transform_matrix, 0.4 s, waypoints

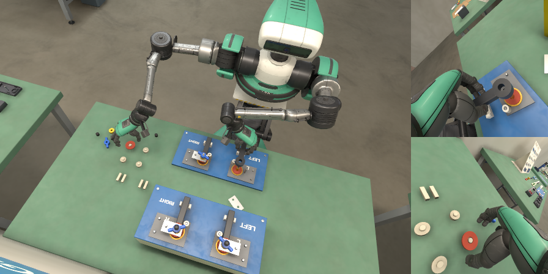R 500 -535 46, 1 0 -100, 50 -86 0, 72, tips 15 3 124, 24 90 125, 6 90 125, -10 40 66, -21 39 60. L 420 -35 114, 0 0 -100, 1 -100 0, 17, tips 15 -30 124, 24 -61 125, 6 -62 125, -10 -43 56, -22 -41 51. Base. Camera 947 -126 990, -52 -8 -85, -27 96 8
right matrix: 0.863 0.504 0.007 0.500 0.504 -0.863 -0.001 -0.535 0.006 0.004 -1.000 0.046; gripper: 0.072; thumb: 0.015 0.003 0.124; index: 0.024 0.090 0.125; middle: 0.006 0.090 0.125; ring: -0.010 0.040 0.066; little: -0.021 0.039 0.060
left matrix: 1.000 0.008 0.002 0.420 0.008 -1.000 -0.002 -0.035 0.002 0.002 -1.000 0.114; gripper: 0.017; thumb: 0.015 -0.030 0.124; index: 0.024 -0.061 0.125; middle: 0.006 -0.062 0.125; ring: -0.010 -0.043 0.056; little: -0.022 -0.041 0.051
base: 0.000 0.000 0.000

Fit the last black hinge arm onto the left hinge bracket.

right matrix: 0.863 0.504 0.007 0.500 0.504 -0.864 -0.001 -0.534 0.006 0.004 -1.000 0.046
left matrix: 0.999 0.006 0.033 0.418 0.007 -1.000 -0.015 -0.031 0.032 0.015 -0.999 0.099; gripper: 0.002; thumb: 0.019 -0.053 0.116; index: 0.022 -0.047 0.120; middle: 0.006 -0.053 0.122; ring: -0.011 -0.043 0.055
